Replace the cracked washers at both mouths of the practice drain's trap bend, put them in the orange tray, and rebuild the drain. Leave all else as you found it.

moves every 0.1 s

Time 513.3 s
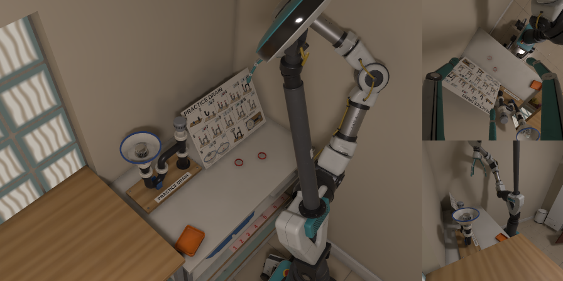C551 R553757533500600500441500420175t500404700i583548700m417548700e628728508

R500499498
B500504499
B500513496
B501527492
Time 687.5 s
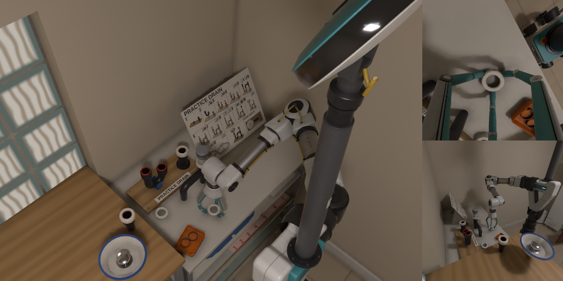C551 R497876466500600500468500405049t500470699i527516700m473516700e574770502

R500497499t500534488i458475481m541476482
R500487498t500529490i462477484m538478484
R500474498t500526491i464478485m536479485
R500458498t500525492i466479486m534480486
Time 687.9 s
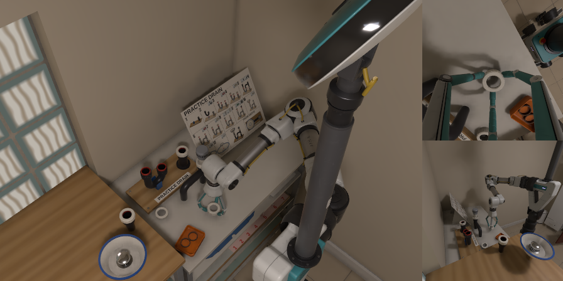C551 R497871466500600500468500405046t500472698i526516699m473516699e575768502

R500446499t500524493m534480487e511470501
R500438499t500527492i462478484m537479485
R498435500i461477483m538478484
R490436505
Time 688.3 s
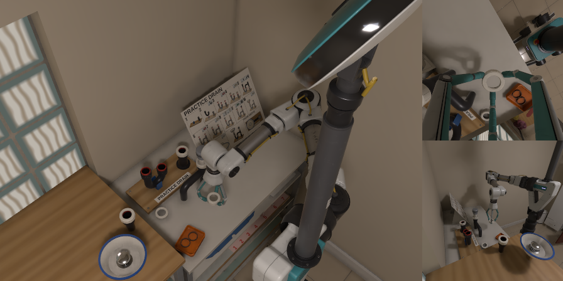C551 R497850466500600500468500405046t500472698i526516699m473516699e578758502

R480441512500498499500
R467453520500497499500i462477484m538479485e481476496
R457466527500497500500e474483496
R450479532500497500500e465491495
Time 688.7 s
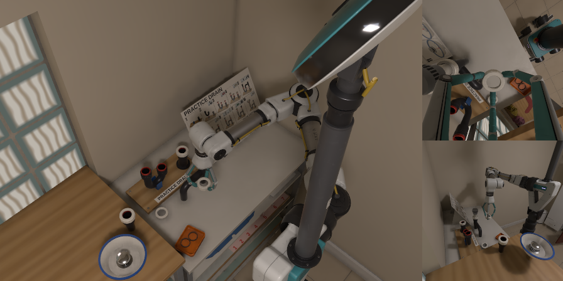C551 R485835474500600500471500404046t500472698i526516699m474516699e573749501

R447487534500496500500i463478485e460496494
R445492535501496500500e459499493
R445493535501496500500
R446493536501496501500
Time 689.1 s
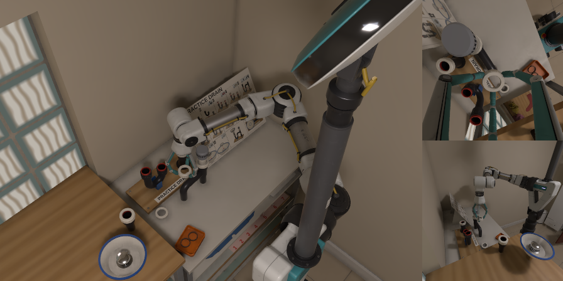C551 R466832486501600500475500403046t500472698i526516699m474516699e558748498

R446494535501496501500
R447498534501496501500t500526493i463479485m537479485e452509484
R450503532501496501500e450509481
R461516525
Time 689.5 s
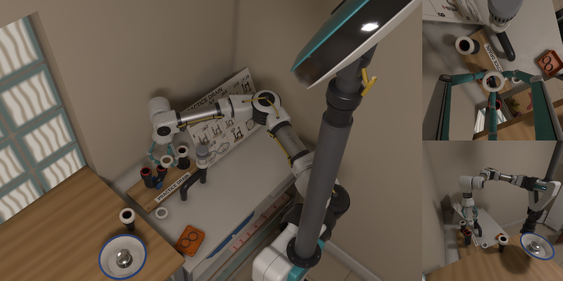C551 R447832498501600499480499402046t500472698i526516699m474516699e541750492

R473527518
R486531510501499501500t500525492m536480485
R494526505
R498515501
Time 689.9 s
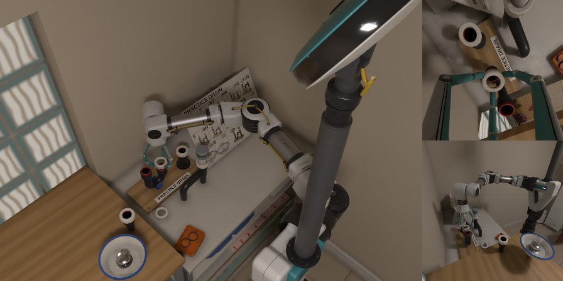C551 R442842502500600499482499402046t500472698i526516699m474516699e533757489

R500506499t500526492i462479484m538480485
Rt500527492i461478483m539479484
R500499498501500500500
hold
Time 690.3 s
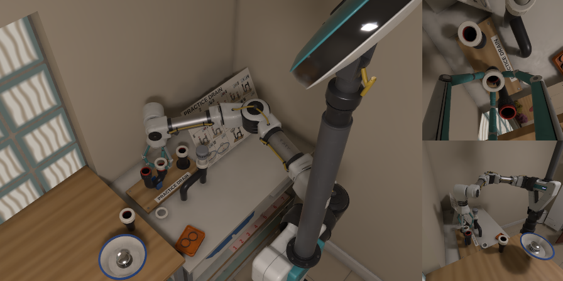C551 R442843502500600500482500402046t500472698i526516699m474516699e533758489

Ri461479484m538479484
hold
hold
R501506500t500526493i462479485m538480485
R501513500
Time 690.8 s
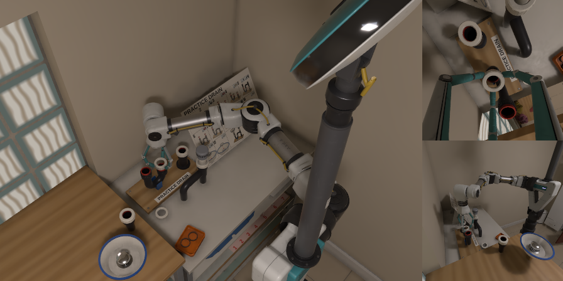C551 R442844502500600500482500402046t500472698i526516699m474516699e533758489

R501517500
R500513500
R500507499t500525493i463480485m537481486
R500502498500504500500
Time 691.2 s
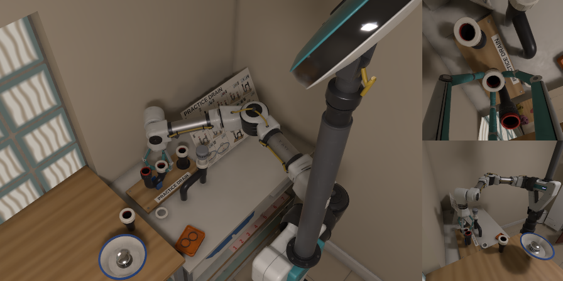C551 R442849503500600500482500402047t500472698i526516699m474516699e532761489

R500499497500521500500e499499499
R500500497500542500500
R500499497500556500500e496495498
R500499497500562500500
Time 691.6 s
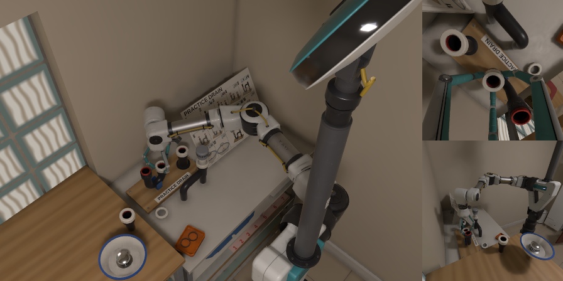C551 R442849503500600500445500417047t500472698i526515699m474516699e532760489

R499499497500563500500
R499500498501560500500e498499498
R499499498501542500500
R499499498501522500500i462482485m536481486
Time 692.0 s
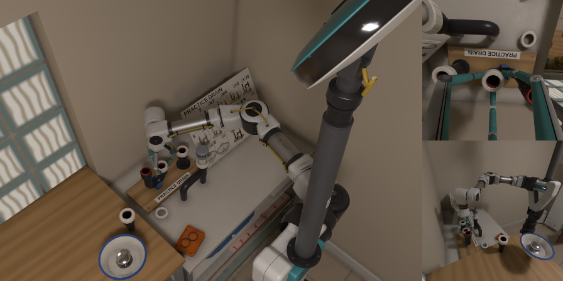C551 R442849503500600500404500471047t500471698i526515699m474516699e532758489

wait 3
Rt500520495i470486490m528485490
R499498498t500507499i490495498m510495498
Rt500499500i501500500m500501500
R499496498t500499500i501501500m499501500
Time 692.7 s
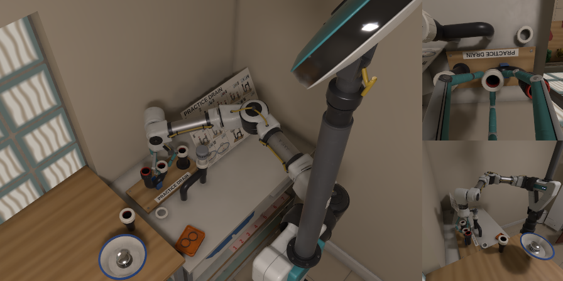C551 R442849502500600500403500477049t500470699i527515699m473516699e532758489

R499492498t500499500i501501500m499501500
R500487498t500499500i501501500m499501500
R500481499t500497499i503502500m497502500
R501479499
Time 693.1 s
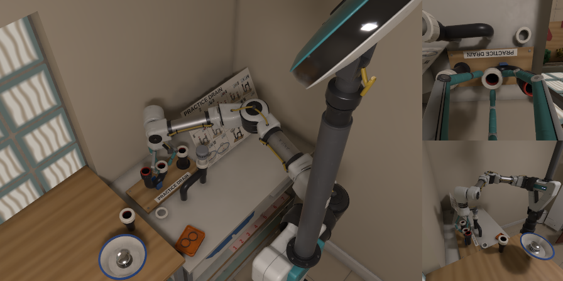C551 R442846502500600500403500477054t500467699i529517699m471517699e532757489

R501480499t500498500
R501483499t500499501i501501500
R501488499t500499501i501501500
R500494498t500499501m499500500
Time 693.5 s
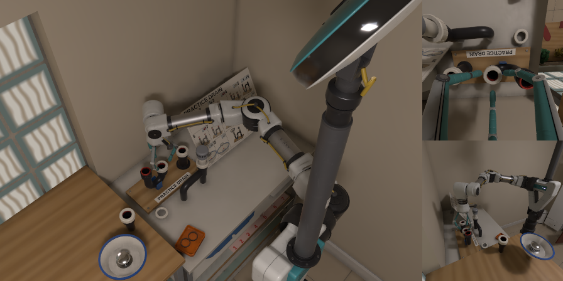C551 R442840503500600500403500477059t500464699i531518699m469518699e533754489

hold
hold
hold
Rt500503500i498499500m502499500
R500498499t500509500i493496500m507496500
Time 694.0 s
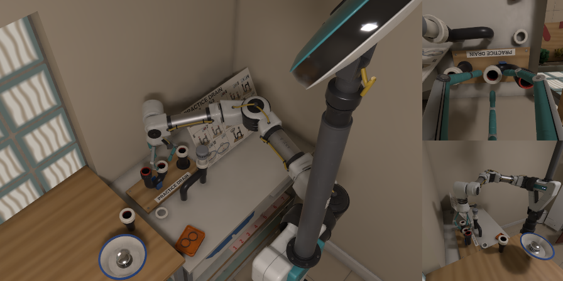C551 R442839502500600500403500477057t500465700i531518699m469518699e533754489

Rt500512500i490494500m510494500
R500499499499497500500t500513500i490494500m510494500e498498498
R501499498500480500500t500505500i496498500m508495500
R501499498500460500500t500504500i496498500m504498500
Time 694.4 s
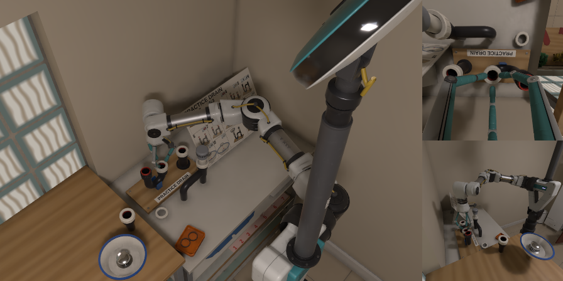C551 R442839502500600500407500464032t500478700i521512699m481511699e532753489

R501499498500446500500t500503499i497498499m502499499
R500499499500441500500t500512496i486492496m512494496e498506500
R500499499500439500500t500501500i499500500m500500501
R500498499500439500500t500506499i492495498m508495498
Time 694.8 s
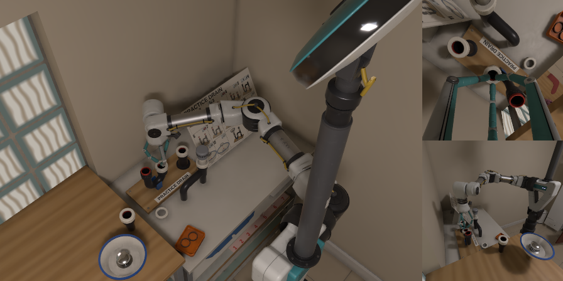C551 R442839502500600500452500412018t500485698i513508698m486508698e533755489

R500499498500439500500t500494502i505503502m495503502e500506500
R500499499501439500500
R500499499501439500500
R500498498500439500500e499503499
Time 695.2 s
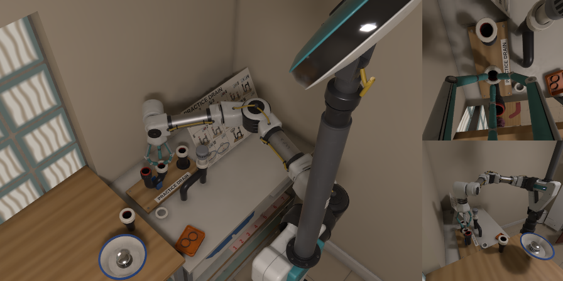C551 R442840502500600500524500403025t500481699i516510699m484510699e533757489

R501499498500439500500
R500499498500439500500
R500499498500439500500e500506500
R500500499500442500500
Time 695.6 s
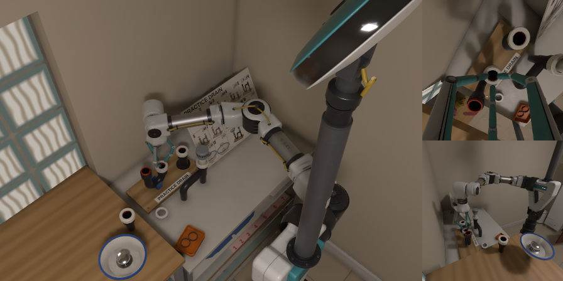C551 R442840502500600499583500444026t500481699i517510699m483510699e533758489

R500505499500459500500
R500511499
R500515498
R500515498e499508499
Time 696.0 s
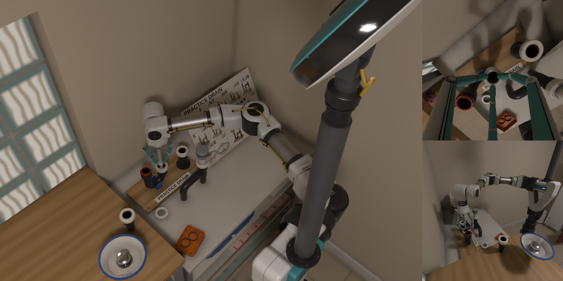C551 R442844502500600499595500468026t500481699i517510699m483510699e533761490

R501511498e499504499
R501505499501504500500
R501505499500523500500i501500501m499500501
R500505499500545500500t500499501
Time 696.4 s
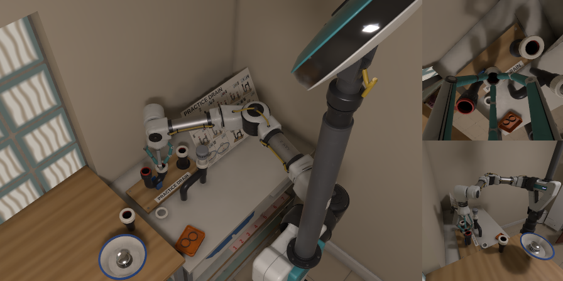C551 R441845502499600500589500455025t500481699i517510699m484511699e533761489

R501505500500562500500e497500499
R501505499500568499500m497499501
R501505499500570499500t500498501
R501505499499570499500i502501500m497498502e499502499
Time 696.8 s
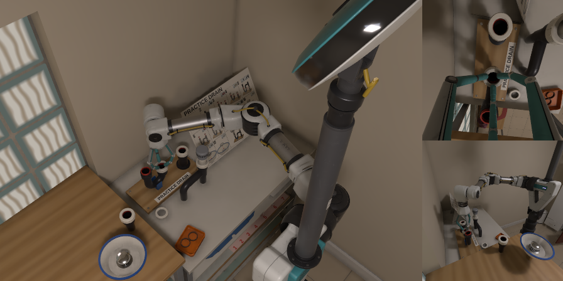C551 R441845502499600500530501405025t500481699i517509700m484511699e533760489

R502505499499570499500m496498502e498500499
R502505498499570499500t500498501e499500499
R501505498500570499500e498499498
R501505498500570499500i502502501m496500502e498500498
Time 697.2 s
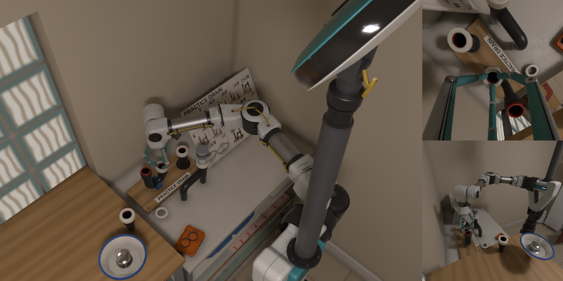C551 R441845502500600501450500414026t500480700i517509699m484509699e532759489

R501505498499570500500e498500499
R501505498499571500500m495501501e499500499
R502505498499571500500e497499499
R501506498499570500500e498500499
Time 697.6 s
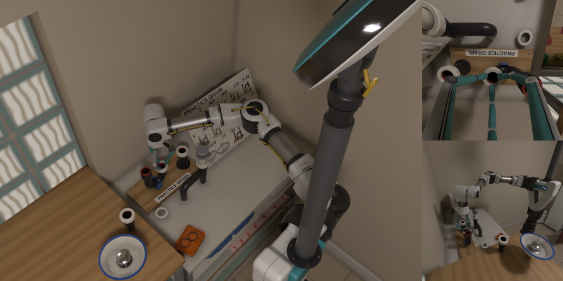C551 R442845503500600500402500480027t500480700i517510699m483509700e532757489

R501505498499570500500t500500501e497499499
R501505498499570500500m496502501e497499499
R500505497500570500500
R500505497500570500500t500499500
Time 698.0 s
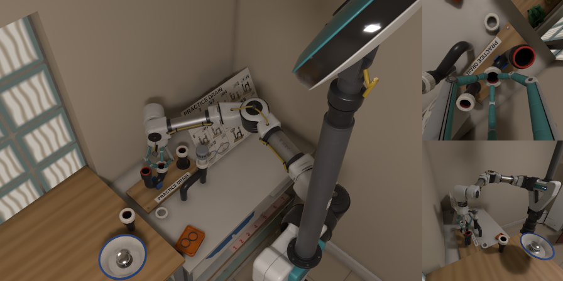C551 R442845503500600500419500559027t500480700i517511699m481509700e531756488

R500505497500570500500m497502501e499499499
R500505498500570501500t500499500m498502501e498499500
R500505498500570500500e498496498
R500505498500571500500t500500501i503501501m499502501e498497498
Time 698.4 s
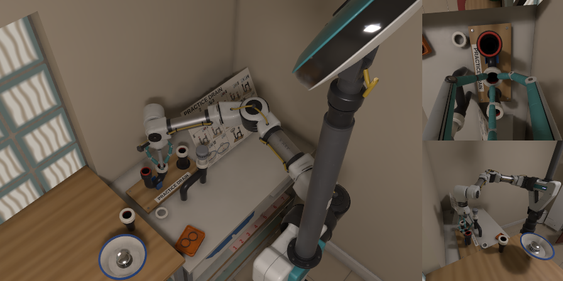C551 R442845503500600500489500599027t500480699i517510699m481510699e531754488

R499505498500571500500t500500501e498498498
R499505498500570500500e498498498
R500505499500570500500t500499500e498497498
R500504499500566500500i503500501m500500501e498496498
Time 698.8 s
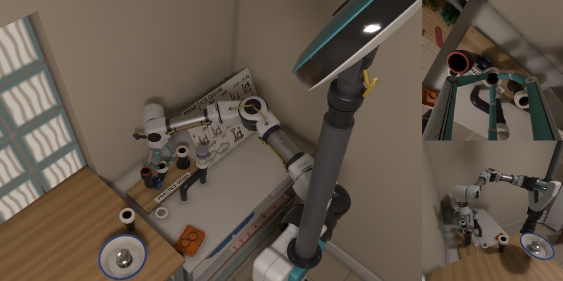C551 R442845502500600500566500575028t500481700i517510699m481511700e530752487

R500500499500547500500e498495498
R500495498500525500500m500499501
R500493498
R501494498500499500500i500501500m500498500
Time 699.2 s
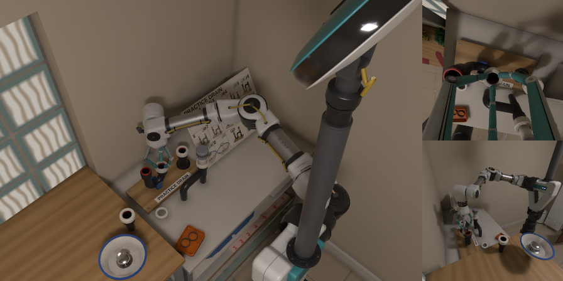C551 R442844502500600499586500551030t500480700i520510700m481511701e530749486

R501495498501478500500i498500499m501499499
R501498499500455500500
R500499499500439500500e501510502
R500499499500433500500i499500500
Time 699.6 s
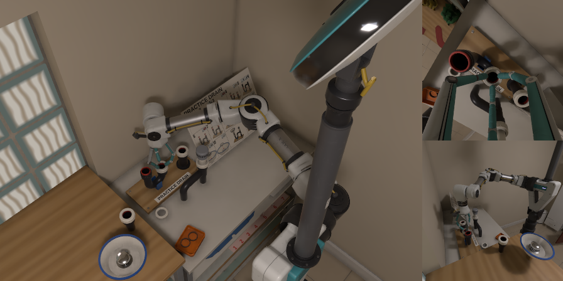C551 R442843502500600500549500587028t500480700i518510699m482510700e531751487

R500498499500432500500e502507501
R501499498500431500500
R500499498500431500500
R500499498500431500500e500508501
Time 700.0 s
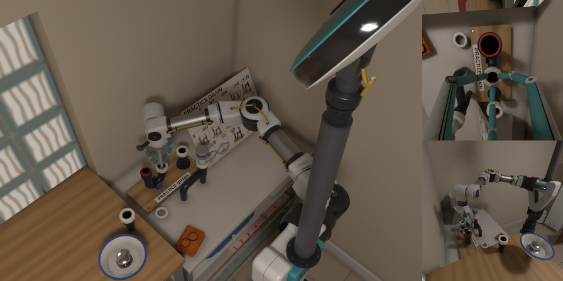C551 R442843502500600500468500595027t500480700i517510700m482510700e532753488

R500498499500431500500
R501499499500431500500e499507501
R501499498500431500500
R500499498500431500500e499506500
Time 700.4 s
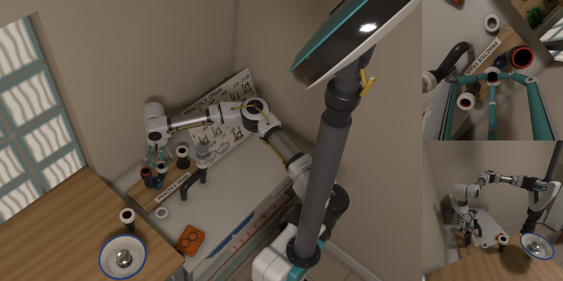C551 R442843502500600500408500540027t500480700i517510700m482510700e532755489

R500499498500431500500
R500499499500431500500e498505499
R500499499500431500500
R500499499501431500500
